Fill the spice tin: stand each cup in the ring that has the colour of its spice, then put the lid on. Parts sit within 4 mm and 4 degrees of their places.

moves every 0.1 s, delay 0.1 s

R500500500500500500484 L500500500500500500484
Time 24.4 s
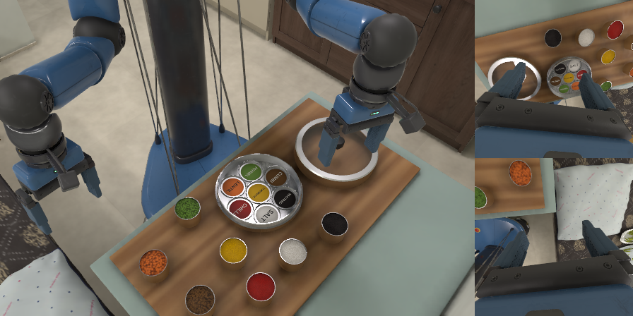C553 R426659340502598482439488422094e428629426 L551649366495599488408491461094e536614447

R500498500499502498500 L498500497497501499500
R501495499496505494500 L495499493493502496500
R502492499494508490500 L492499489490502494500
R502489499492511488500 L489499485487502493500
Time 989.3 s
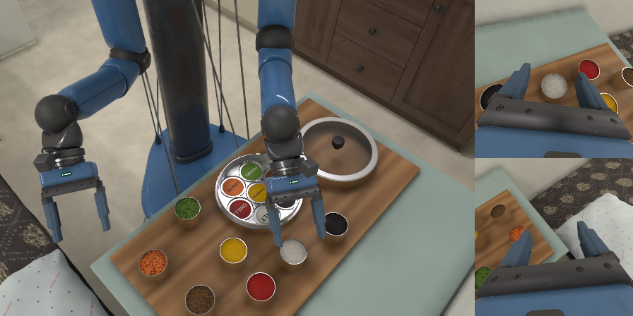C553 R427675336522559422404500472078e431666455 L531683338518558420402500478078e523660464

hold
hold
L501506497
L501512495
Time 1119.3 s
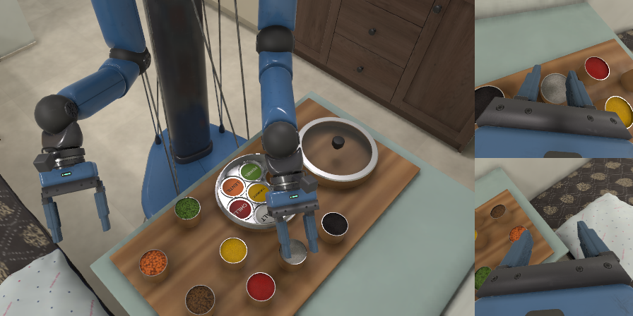C553 R427675336522559422404500472078e431666455 L532691335518557420402500478045e523659462

L500484501500500500533
L499478504
L498478507
L498489508
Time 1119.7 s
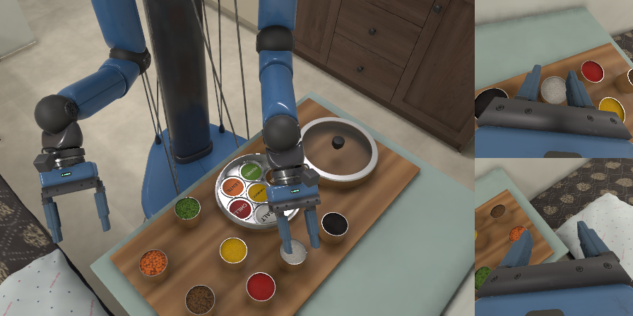C553 R427675336522559422404500472078e431666455 L532685335518557420402500478045e523659462

L499501506
L500504503
L500502501
hold
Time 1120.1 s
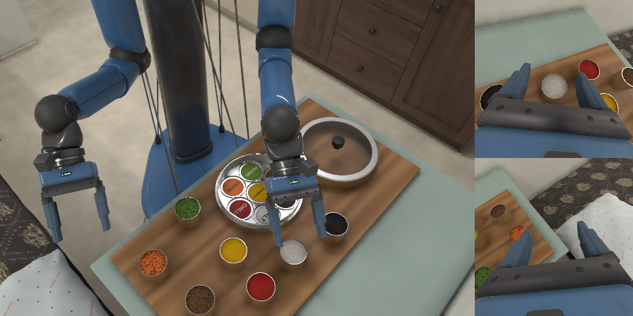C553 R427675336522559422404500472078e431666455 L531683338518557420402500478078e523660464

hold
L500506497
L501512495
L502514494
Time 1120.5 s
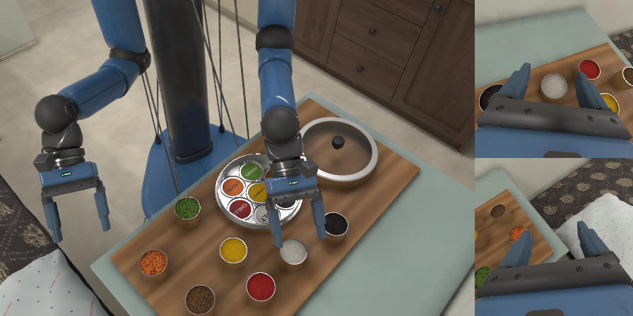C553 R427675336522559422404500472078e431666455 L531685337518557420402500478078e523660464

L501512494
L501509495
L500506497500500500467
L500504499
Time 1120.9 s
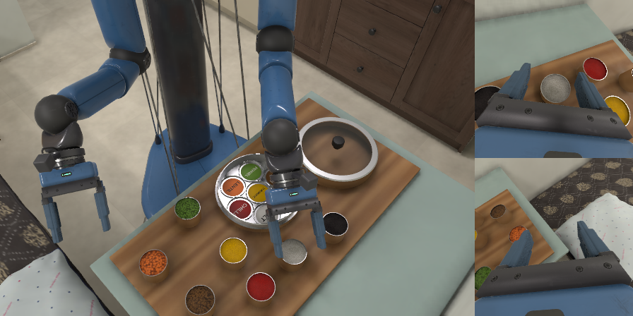C553 R427675336522559422404500472078e431666455 L532690335518557420402500478078e523659462

hold
L500500500
hold
hold
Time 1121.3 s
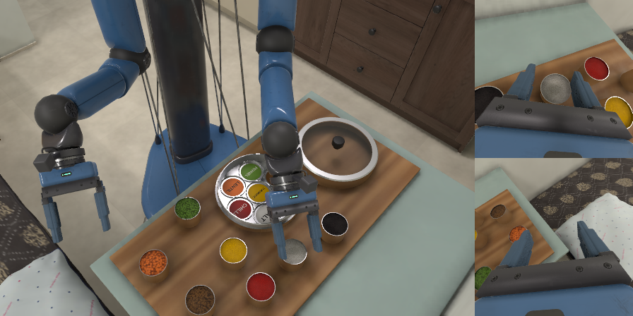C553 R427675336522559422404500472078e431666455 L532691334518557420402500478055e523659461

hold
hold
hold
L500492500
L500484501500500500533
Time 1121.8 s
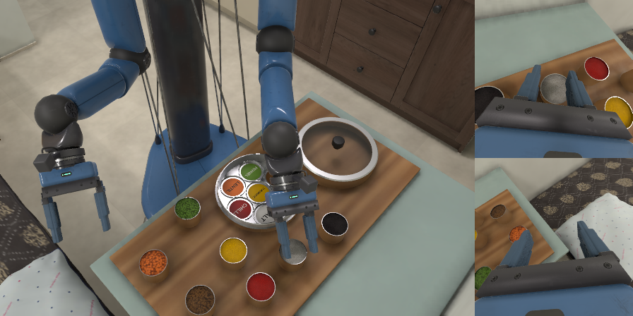C553 R427675336522559422404500472078e431666455 L532691334518557420402500478045e523659461

L499478504
L499479508
L499489508
L499501506
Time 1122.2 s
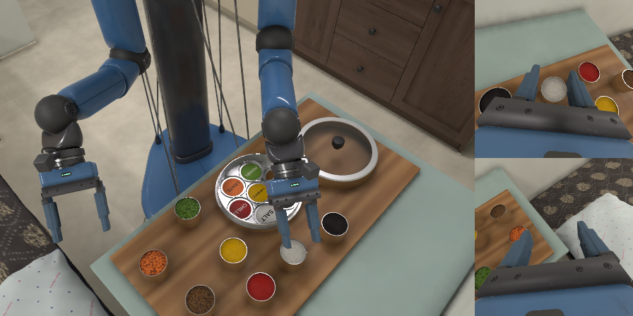C553 R427675336522559422404500472078e431666455 L532682337518557420402500478056e523659462

L499504503
hold
hold
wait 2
L501506498
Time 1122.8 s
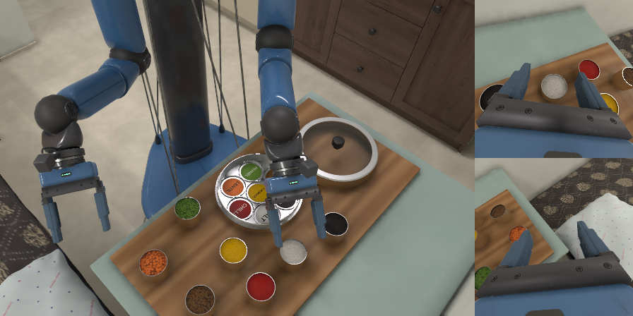C553 R427675336522559422404500472078e431666455 L531684338518557420402500478078e523660464

L501513495
L501514494
L501512494
L501509496
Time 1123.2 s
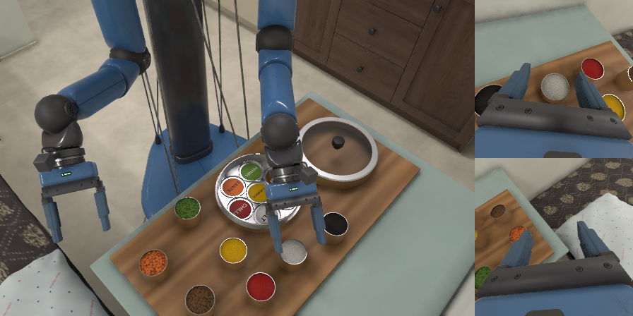C553 R427675336522559422404500472078e431666455 L531687336518557420402500478078e523659463

L501506497500500501467
L500503499
L500502500500500500500
L500501500
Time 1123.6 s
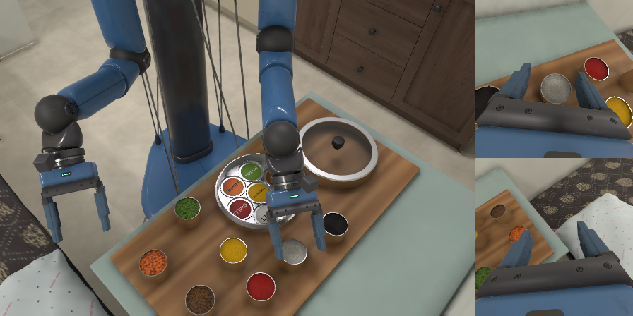C553 R427675336522559422404500472078e431666455 L532691335518558420402500478071e523659461

hold
hold
hold
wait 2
L500492500
